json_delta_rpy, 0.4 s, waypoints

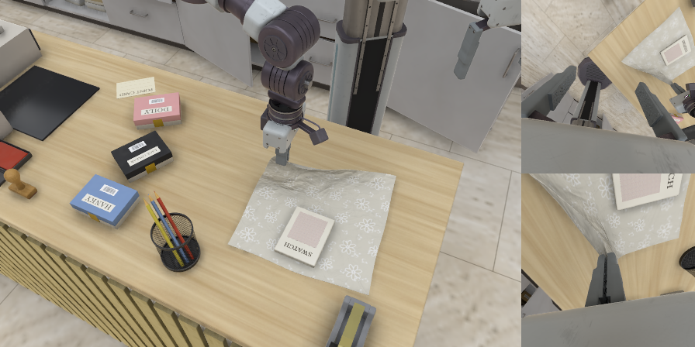R 447 -398 93, 4 -5 -100, 83 -55 6, 2. L 513 -54 342, 0 0 -100, 0 -100 0, 104. Camera 1023 -510 795, -62 7 -78, 16 99 -4

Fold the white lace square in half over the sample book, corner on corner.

{"right": {"position": {"x": 35.4, "y": -28.9, "z": 6.8}, "rotation": {"roll": -0.3, "pitch": -2.8, "yaw": -18.5}, "grip": 0.00}, "left": {"position": {"x": -0.3, "y": -0.3, "z": 0.1}, "rotation": {"roll": -0.1, "pitch": 0.0, "yaw": 0.0}}}
